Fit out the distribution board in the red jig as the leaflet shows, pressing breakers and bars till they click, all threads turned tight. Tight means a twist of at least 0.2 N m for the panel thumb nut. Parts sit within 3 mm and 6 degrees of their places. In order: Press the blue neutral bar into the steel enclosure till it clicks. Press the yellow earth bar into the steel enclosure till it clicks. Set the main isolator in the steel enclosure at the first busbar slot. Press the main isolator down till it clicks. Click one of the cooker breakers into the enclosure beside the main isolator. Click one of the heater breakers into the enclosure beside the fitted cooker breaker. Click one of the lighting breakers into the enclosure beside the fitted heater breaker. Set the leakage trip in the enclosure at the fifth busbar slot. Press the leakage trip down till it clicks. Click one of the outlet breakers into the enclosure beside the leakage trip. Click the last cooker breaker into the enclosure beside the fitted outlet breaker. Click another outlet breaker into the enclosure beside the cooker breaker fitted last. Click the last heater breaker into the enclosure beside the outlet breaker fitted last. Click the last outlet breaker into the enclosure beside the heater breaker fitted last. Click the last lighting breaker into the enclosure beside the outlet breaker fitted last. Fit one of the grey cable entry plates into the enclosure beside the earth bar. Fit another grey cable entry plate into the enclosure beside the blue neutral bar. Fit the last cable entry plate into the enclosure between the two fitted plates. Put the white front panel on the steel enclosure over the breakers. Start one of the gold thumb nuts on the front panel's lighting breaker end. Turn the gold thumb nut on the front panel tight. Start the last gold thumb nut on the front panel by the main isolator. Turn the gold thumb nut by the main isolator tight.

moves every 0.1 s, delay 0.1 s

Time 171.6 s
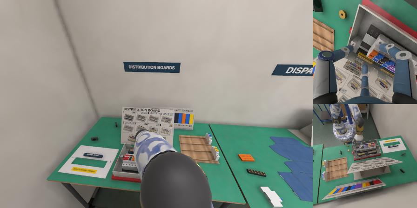C531 R501650345525594522404522516069t500460646i541525648m465520646e507544268

R547496523497500496500i495495499e499504518
R549500525497500495500
R549501525497500494500
R550500525497501495500
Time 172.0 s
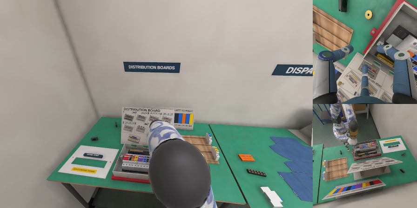C531 R521646355531594517405528514064t500460646i535521647m466520646e508545275

R549500524497500495500
R548500524497500495500
R549500524498500495500
R549500525498500495500
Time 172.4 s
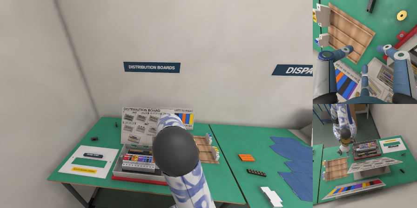C531 R543647366537592511408536513064t500460646i535520647m466520646e510549288

R550500525497500495500e506516533
R549500524497500495500e508518533
R549500525498500495500
R549500525498500495500
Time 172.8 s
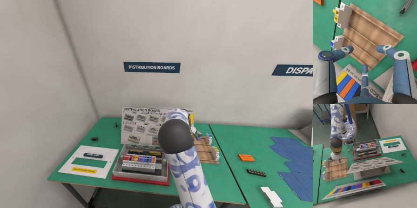C531 R564647376543590506410543511064t500460646i535520647m466520646e513556302

R549500525497500495500
R549500524497500495500
R549500524498500495500
R548500524498500495500
